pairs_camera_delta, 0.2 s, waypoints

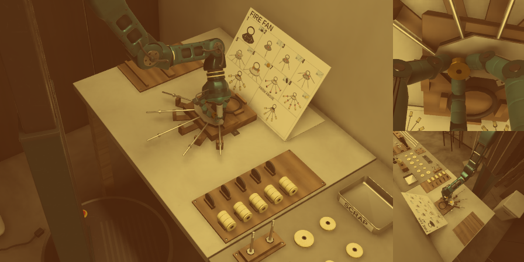R 66 -55 1824, -1 70 71, -22 -70 68, 20, tips 0 -18 151, 16 9 151, -15 9 151. Base. Camera 1324, 1 -70 -71

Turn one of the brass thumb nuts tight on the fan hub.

position x=+1 y=+1 z=+1 rotation rx=-0.3 ry=+21.6 rz=+22.7 grip=-15 thumb thumb_x=+0 thumb_y=+14 thumb_z=-7 index index_x=-20 index_y=-11 index_z=-12 middle middle_x=+19 middle_y=-11 middle_z=-12 | base forward=+0 left=+0 turn_left=+0.0
